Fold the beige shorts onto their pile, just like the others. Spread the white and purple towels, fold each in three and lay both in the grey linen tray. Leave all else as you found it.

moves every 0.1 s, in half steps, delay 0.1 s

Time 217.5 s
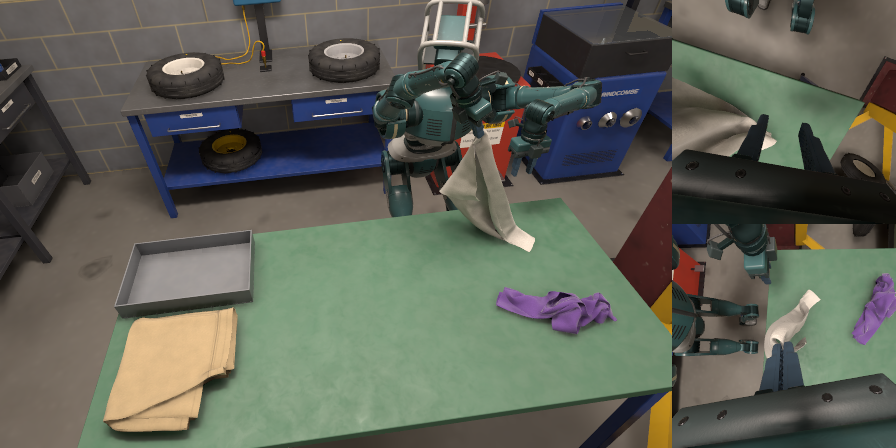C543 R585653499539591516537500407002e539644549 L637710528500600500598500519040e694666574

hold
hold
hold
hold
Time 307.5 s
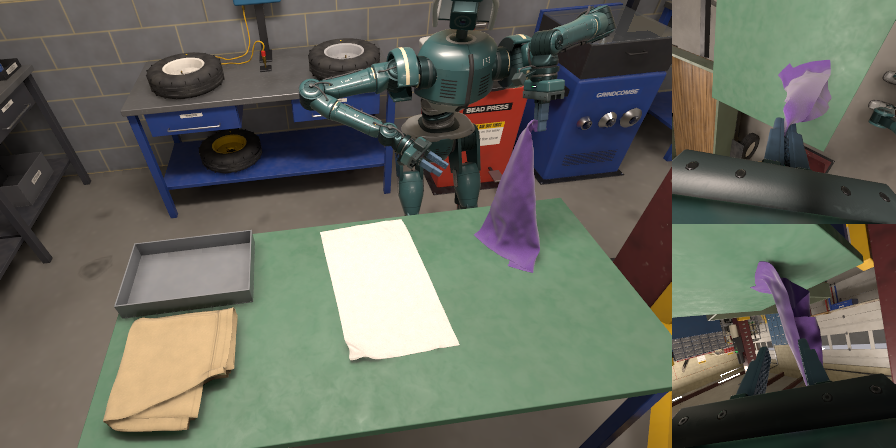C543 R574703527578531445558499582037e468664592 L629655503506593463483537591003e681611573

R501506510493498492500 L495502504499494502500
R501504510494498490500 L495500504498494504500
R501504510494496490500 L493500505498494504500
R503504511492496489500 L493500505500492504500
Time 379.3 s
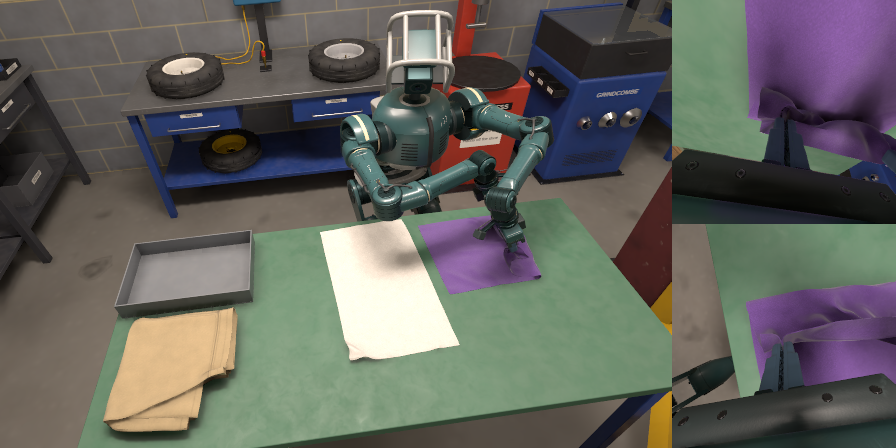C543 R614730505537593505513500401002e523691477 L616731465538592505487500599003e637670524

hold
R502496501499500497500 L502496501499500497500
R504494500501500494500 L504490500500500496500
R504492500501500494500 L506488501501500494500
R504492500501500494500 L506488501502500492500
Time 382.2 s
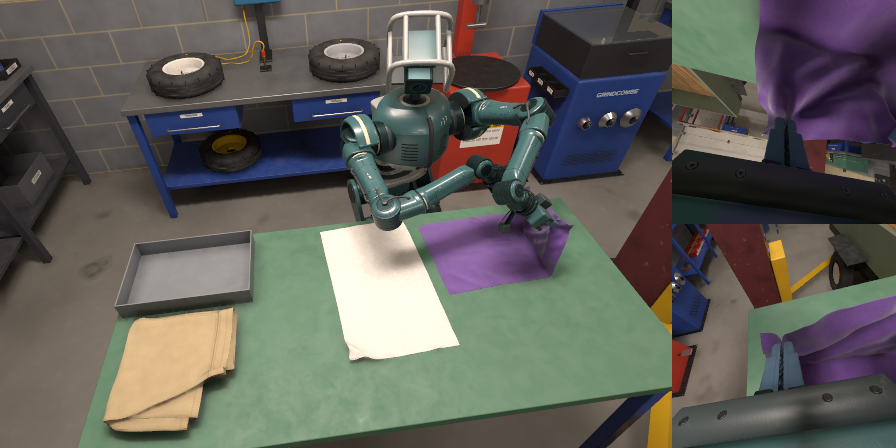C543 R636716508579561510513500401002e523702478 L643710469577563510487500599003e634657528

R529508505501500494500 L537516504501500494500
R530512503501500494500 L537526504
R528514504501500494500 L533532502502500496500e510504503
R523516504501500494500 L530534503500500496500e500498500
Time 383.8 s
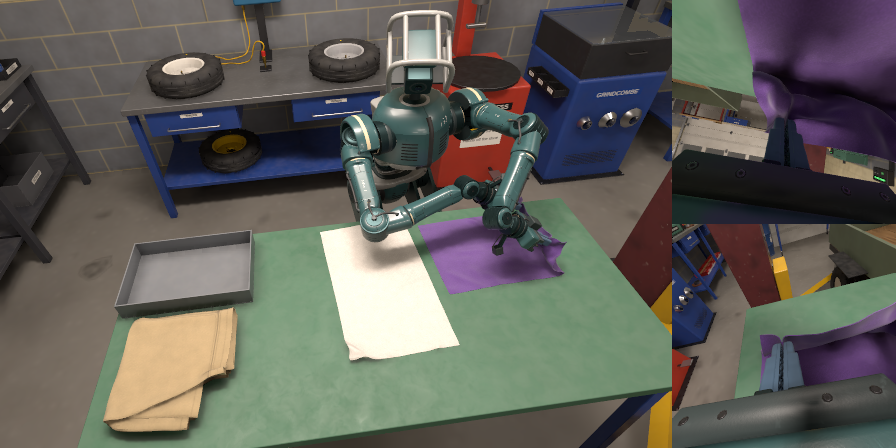C543 R633728508586550511513500401002e514715480 L642728468582556511487500599003e629667522

R472516496e470502497 L472516496
R472516496e470506500 L474516497
R474514497e471508502 L474514497
R477514496e474506502 L475514495
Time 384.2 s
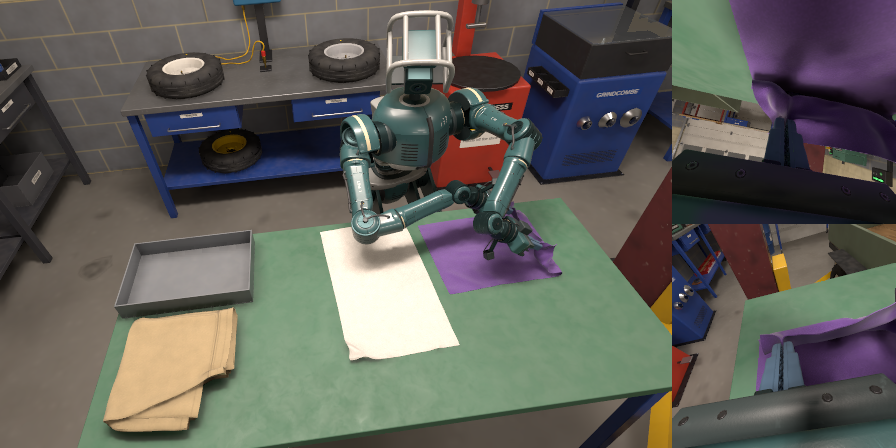C543 R626732507586550512513501401002e507716479 L636732467582556511487500599003e625670520

R477514496498500499500e474504502 L477514496
R477514496 L479514497
R479512497 L480512498
R480512498 L480512498
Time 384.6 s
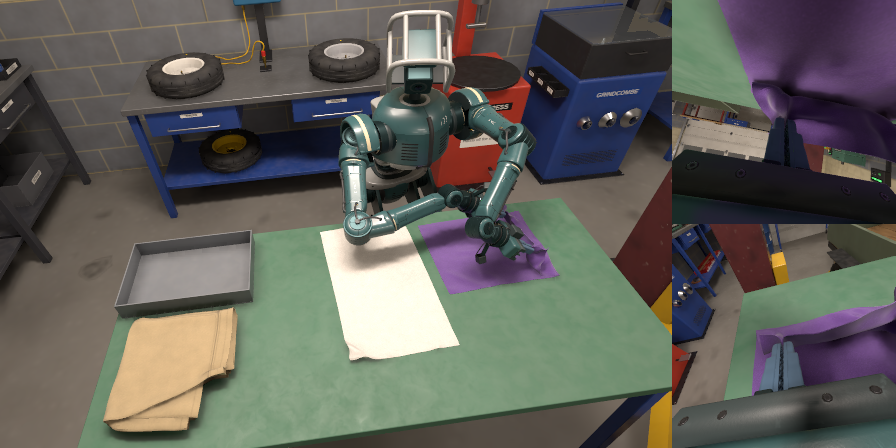C543 R621735506586550511513500401002e501718480 L630735466582556511487500599003e621673519

R480512498 L481510497
R481512497 L481510497
R483510498 L483510498
R486510497 L487508499
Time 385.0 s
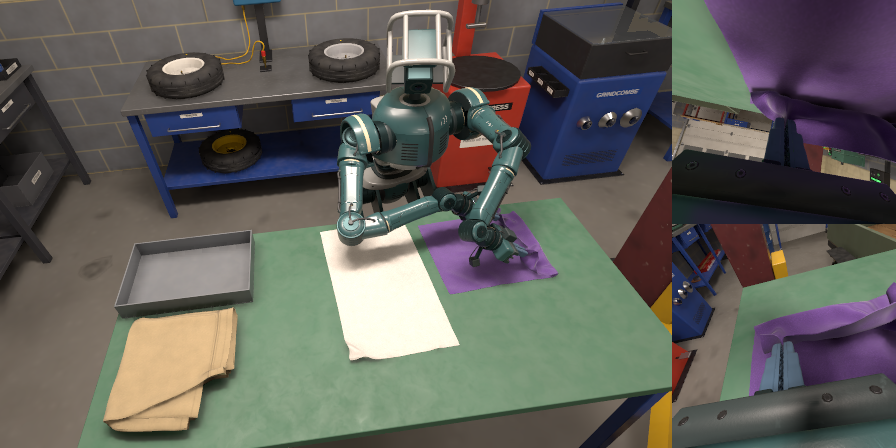C543 R616737506586550511513500401002e497719480 L626737466582556511487500599003e618675518

L493504501
R497502501 L498502499
hold
hold
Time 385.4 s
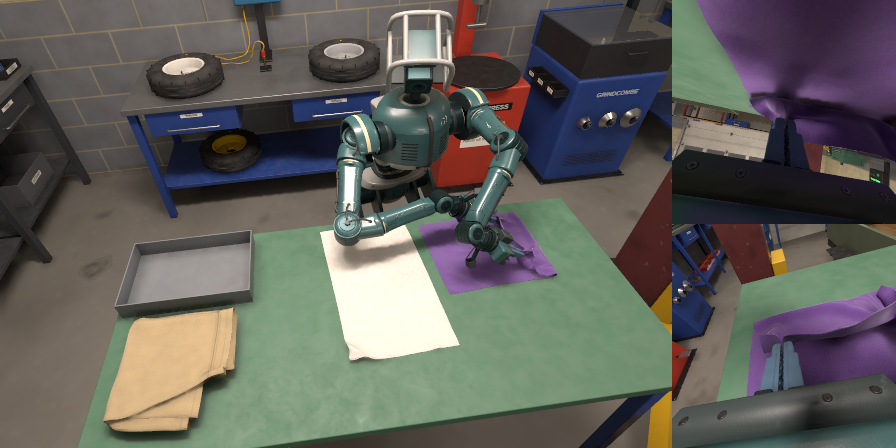C543 R614738506586550511513500401002e494719481 L624738466582556511487500599003e616677517

hold
R496502500 L496502500
R492504498499500502500 L491506500
R488506498 L488508498
R485508498501500503500 L488508498499500502500
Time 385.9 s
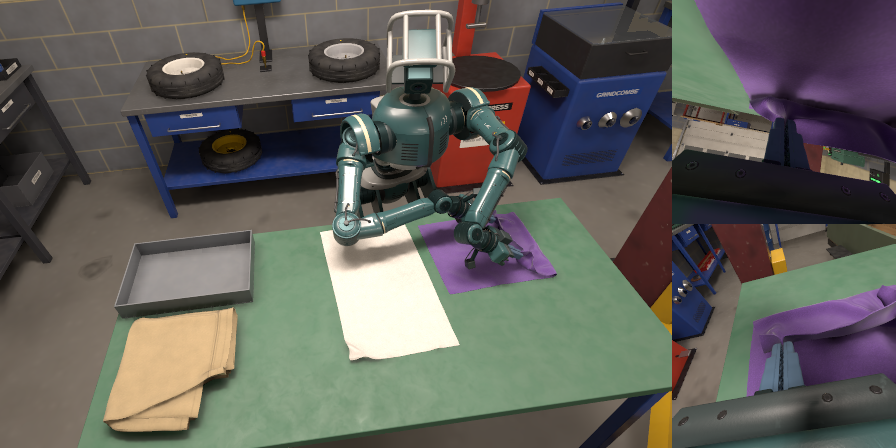C543 R613739505586550511513500401002e493719481 L623739466582556511487500599003e616677517

R483510498501500503500 L487510499
R483510498498502504500 L485510498
R483510498 L486510497499500502500
R483508498501500503500 L486510497
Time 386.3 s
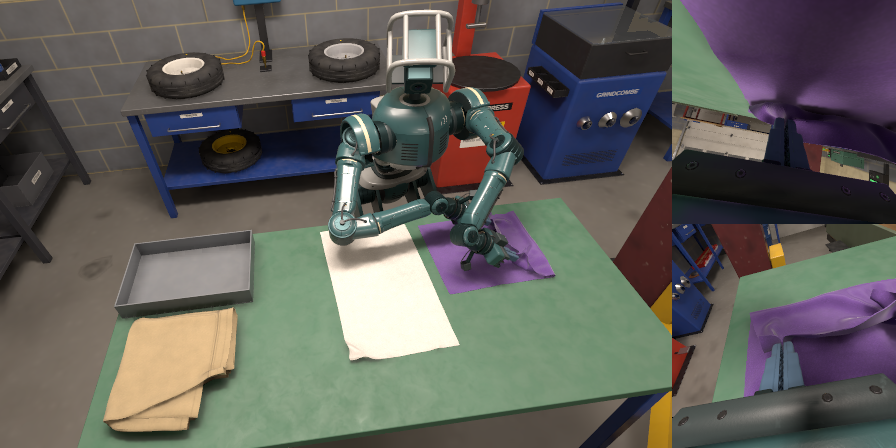C543 R610741505585552511512500401002e490719481 L620741465582557511487500599003e613679517

R483510498 L485510498
R485508498501500503500 L485510498499502502500
R487508499498500504500 L489508499
R489506499 L492506498
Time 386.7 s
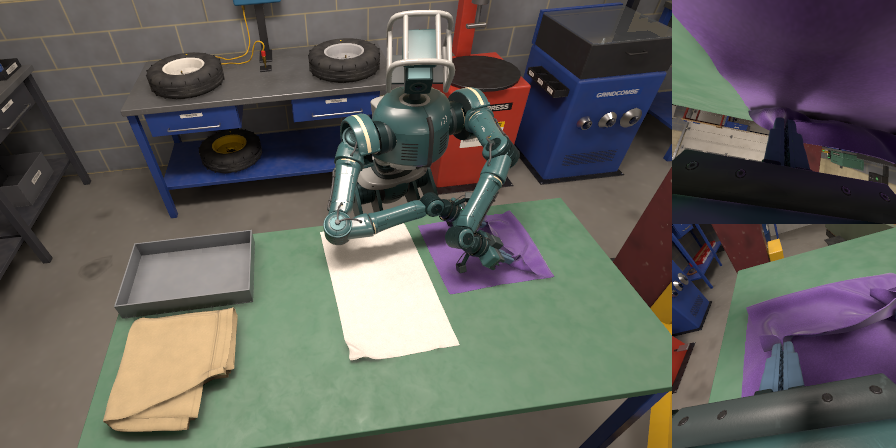C543 R606743505584554511512501401002e487719482 L617743465581558510488501599003e611681516

R494504499
hold
L500500500
hold
hold
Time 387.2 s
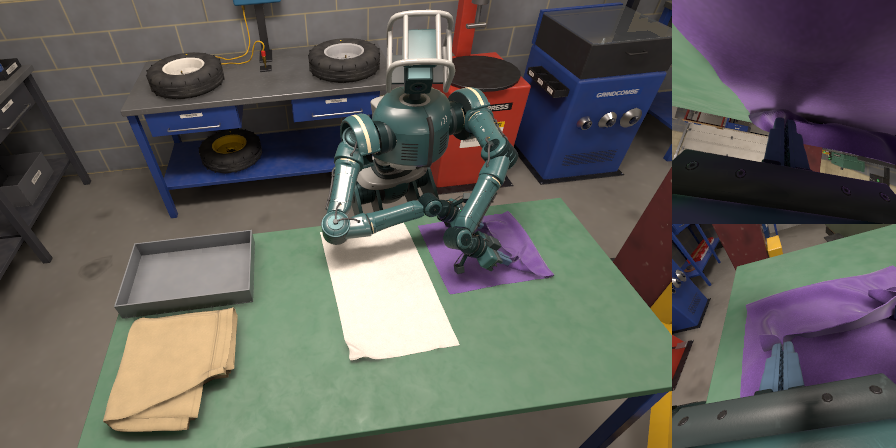C543 R605744504583554510512500401002e485719482 L616744464581558509488501599003e610682516

R499500502500500500506 L498500499502500501506
R498500504500500500512 L497500496502500501512
R497500505 L497500494
R497500505500500500508 L499500493500500500507
R496500507e499494497 L499500493
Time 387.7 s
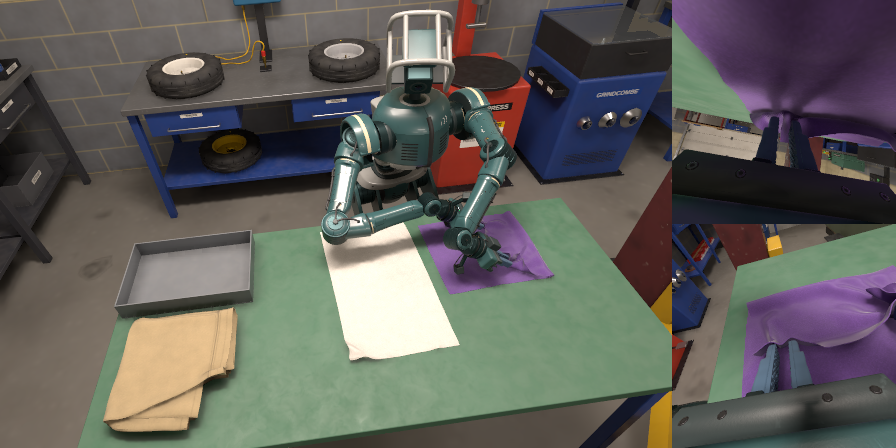C543 R604744505583554510512500401014e485719482 L616744464580559510488500599015e609683516

R496500507502500501507e499494497 L499500493498500499508
R497500505 L498500495
R497500505500500500507 L498500495500500500507
R497500505 L498502495
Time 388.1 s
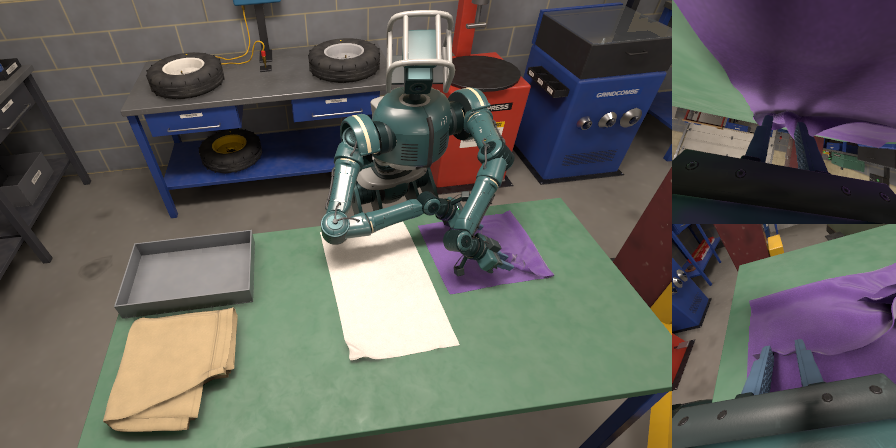C543 R604744506583555511512500401029e485718482 L616744462581558510488501599029e608684516

R495500504 L497500494
R490496501501500503500 L491496495498500504500
R484494500499500506500 L484494496499500506500
R478492499498500508500 L477492496501500507500
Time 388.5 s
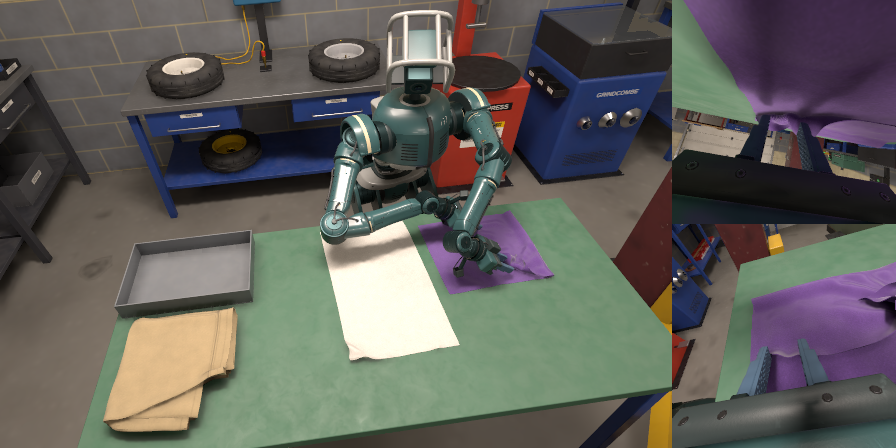C543 R603744507583555510512500401036e484718482 L615744461580559510488500599036e606685516

R474490497500500509500 L472490496500500509500
R472488496499500511500 L471488495500500509500
R470488497498500512500 L471488495499500511500
R470488497499500511500 L468490496499500511500
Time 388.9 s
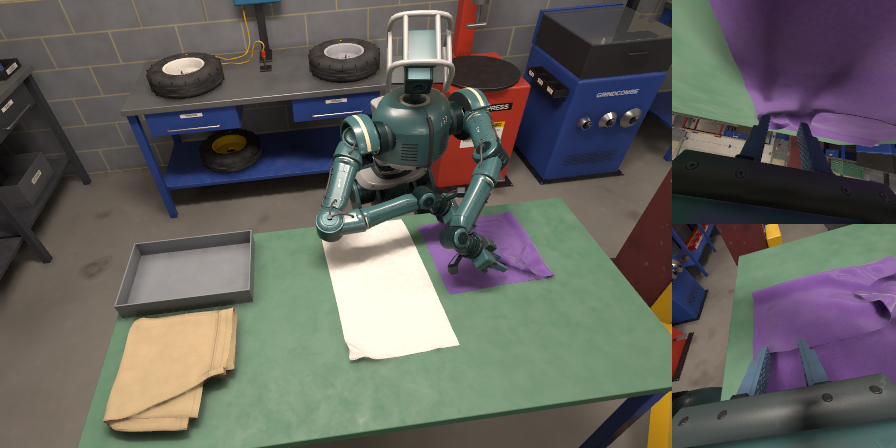C543 R597741507579561510512500401036e481714482 L609741460576564509488500599036e604684516

R472490496499500511500 L471490495498500508500e491508500
R477492496500500509500 L475492495499500506500e495510502
R480494498499500506500 L483494498499500506500e501512498
R489496499500500504500 L489496499
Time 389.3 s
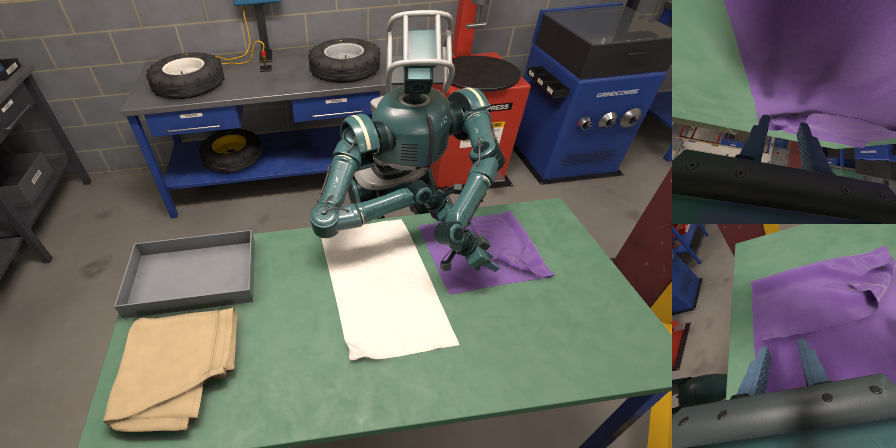C543 R591739506574567509512500401036e478709481 L603739459572569509488500599036e602684516

hold
L500498500500500500500
R500500500
L500498500500500500497
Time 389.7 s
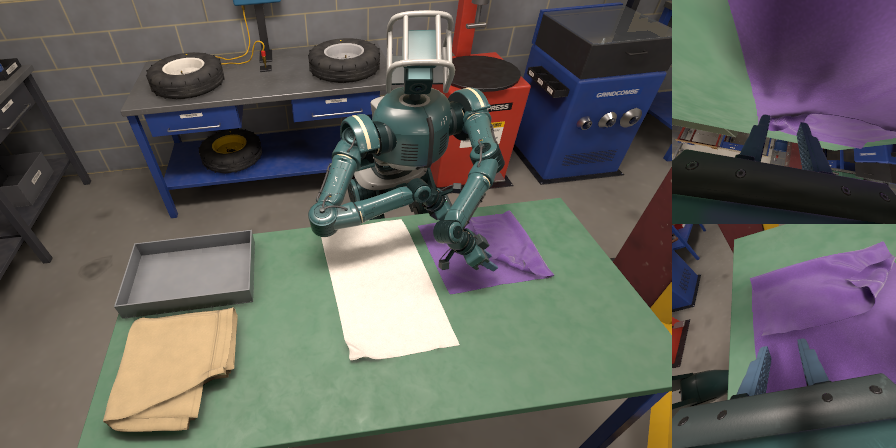C543 R589738506572568509512500401036e477708481 L601739459571570508488500599036e602685516

R494496499498500504500 L504496505500498504500
R488494498499498506500 L508490511497496510495
R485492498500498509500 L509488516495496513500
R482492499499500511500 L508486518496496516497
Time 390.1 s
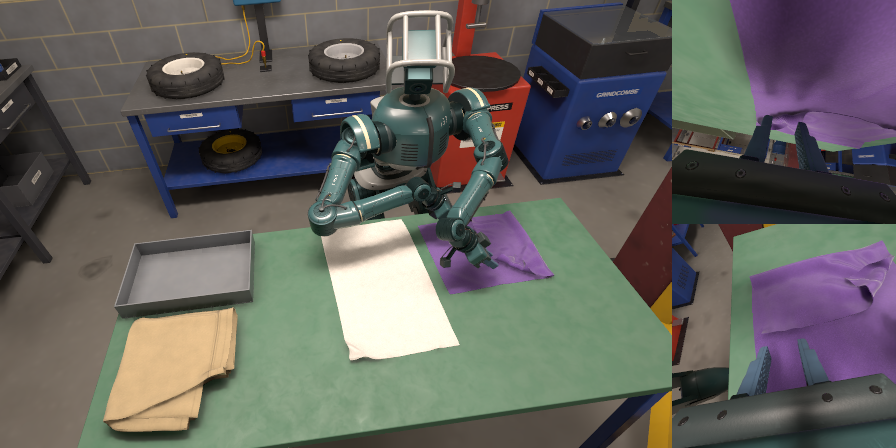C543 R588738505571570509513500401036e477707481 L602738460568573509486501599031e606683516

R480492498498500512500 L512488520496496516500
R479494497498500515500e503472495 L513488521495494518496
R479494497498500515500 L515490522494494519500e562474511
R476494498498500515500 L516490525496494520496e559466517
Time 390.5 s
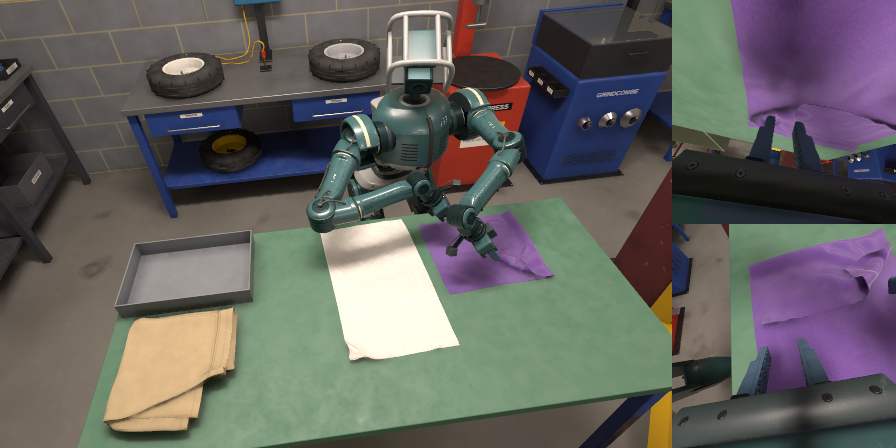C543 R584736505564577508513500401036e476702480 L604735464558581508483503599024e619677517

R474496497498500517500 L516494525496494520500e560474519
R474496497498500517500 L518496526495492522496e565482522
R474498497498498517500 L520498527494492524500
R472500496498498517500 L520498527494494524496
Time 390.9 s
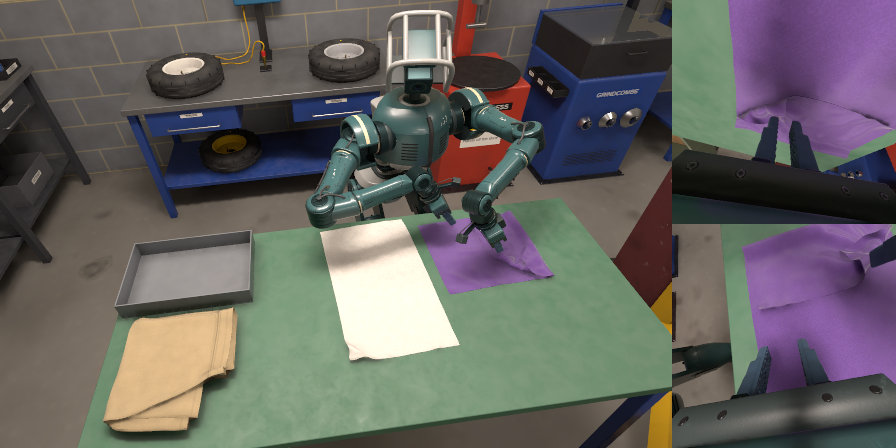C543 R578735504554584507513500401036e476697479 L608734470544589506478504597016e633672522

R472502496498500517500 L522502530495494522500
R471504498498500520500 L527506531495492522497
R471506498498500520500 L530512533496492523500
R471506495498500517500 L532516534497492521500
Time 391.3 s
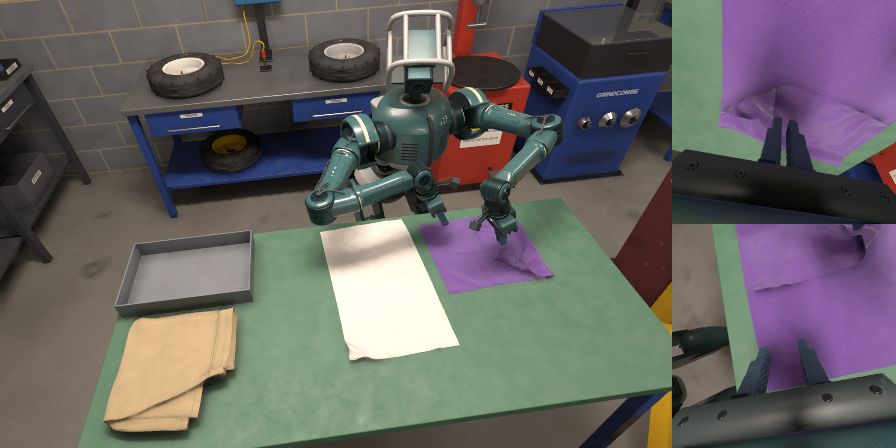C543 R572735504542590506513500401036e477694479 L613734476528596503472505596008e648671529

R471508495498500517500 L530518533497492521500
R474508497498500517500 L527520529497492521492
R479510497498500517500 L522522521497494519500
R479512497498500515500 L515522515498494517500
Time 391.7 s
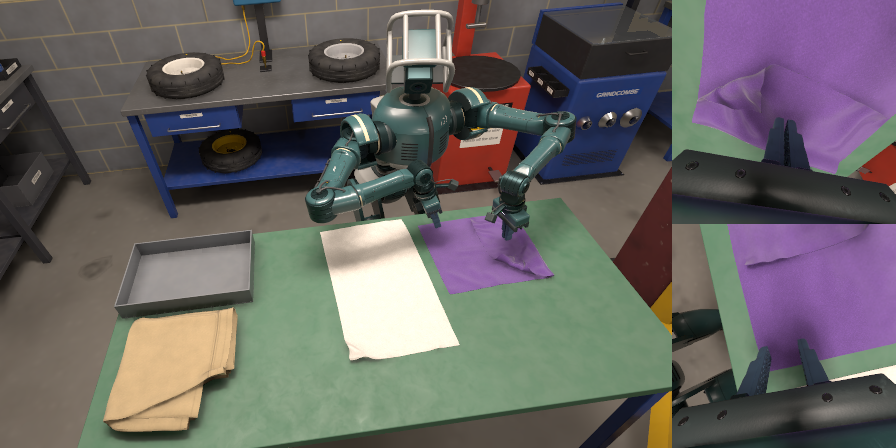C543 R565736503530595504513500401036e477692479 L619738484511599502466502594000e662675538

R481512497499500513500 L507524508497494514500
R485514498499500511500 L502528501499496511500
R489520499498500508500 L500532496
R491522500499500506500 L501534494
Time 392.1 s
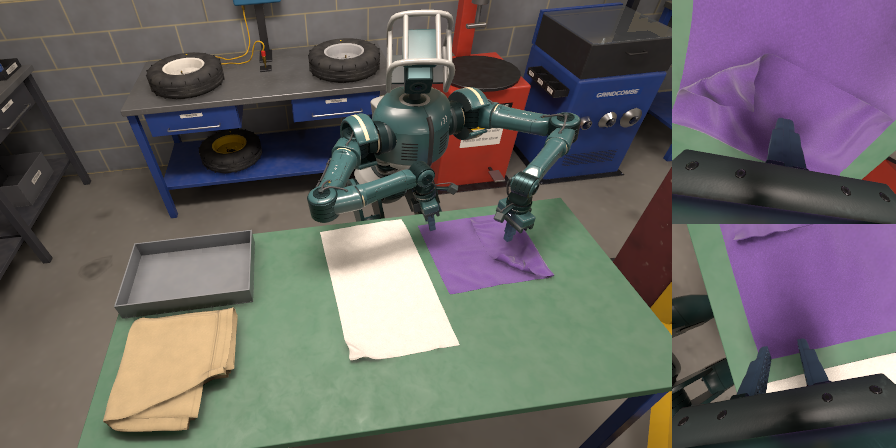C543 R561739502521598503513500401036e478691478 L621743486501600500462500592000e668679543

R496514500500500504500 L500522496
hold
hold
hold
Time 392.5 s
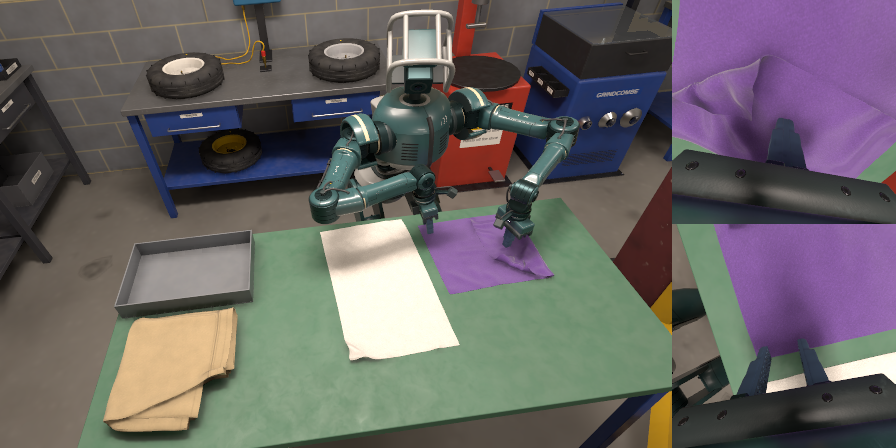C543 R560742502517598502514500401036e479692478 L621748485500600501462499592000e667682542

L499500493
L501500487
L501500482
L501500482
